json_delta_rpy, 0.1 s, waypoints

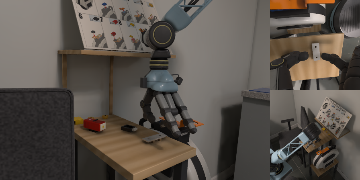R 638 -3 852, -4 1 -100, -93 37 4, 36, tips 0 -31 158, 30 123 158, 0 29 160, -30 123 158. Base. Camera 308 559 1059, 60 -79 -15, -79 -61 3

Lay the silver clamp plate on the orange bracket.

{"arm": {"position": {"x": -0.5, "y": 16.7, "z": -2.1}, "rotation": {"roll": 0.3, "pitch": 0.3, "yaw": 7.8}, "thumb": {"thumb_x": 0.0, "thumb_y": -0.2, "thumb_z": -0.1}, "index": {"index_x": 0.0, "index_y": 2.6, "index_z": -2.6}, "middle": {"middle_x": 0.0, "middle_y": 0.0, "middle_z": -0.7}, "ring": {"ring_x": 0.0, "ring_y": 1.8, "ring_z": -2.1}}, "base": {"forward": 0.1, "left": 0.0, "turn_left": 0.0}}
